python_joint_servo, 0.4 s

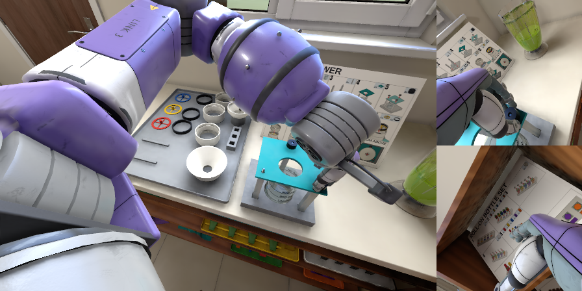R joints -38 16 4 130 67 41 43, 264 -314 94, 98 21 0, 21 -98 0, 96, tips 15 -12 123, 21 106 124, 4 106 125, -13 107 122. L joints 135 40 -112 131 53 -73 95, 459 69 165, 0 0 -100, -100 10 0, 19, tips 16 -29 125, 24 -63 126, 6 -63 126, -10 -40 63. Torso joints 399. Base. Head 50 46. Camera 148 62 499, 45 53 -72, 76 -65 0
right.servo_j([-0.659, 0.280, 0.075, 2.266, 1.161, 0.721, 0.750])
right.gripper.move(0.096)
right.move_thumb(0.015, -0.012, 0.123)
right.move_index(0.021, 0.106, 0.124)
right.move_middle(0.004, 0.106, 0.125)
right.move_ring(-0.013, 0.107, 0.122)
left.servo_j([2.351, 0.690, -1.949, 2.288, 0.931, -1.268, 1.660])
left.gripper.move(0.019)
left.move_thumb(0.016, -0.029, 0.125)
left.move_index(0.024, -0.063, 0.126)
left.move_middle(0.006, -0.063, 0.126)
left.move_ring(-0.010, -0.040, 0.063)
torso.move(0.399)
base.move(0.000, 0.000, 0.000)
head.move(0.869, 0.809)

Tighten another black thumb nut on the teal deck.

right.servo_j([-0.660, 0.278, 0.076, 2.269, 1.163, 0.719, 0.747])
left.servo_j([2.456, 0.839, -2.097, 2.179, 1.251, -0.674, 0.662])
left.gripper.move(0.004)
left.move_thumb(0.015, -0.040, 0.122)
left.move_index(0.023, -0.058, 0.124)
left.move_middle(0.006, -0.056, 0.123)
left.move_ring(-0.010, -0.040, 0.059)
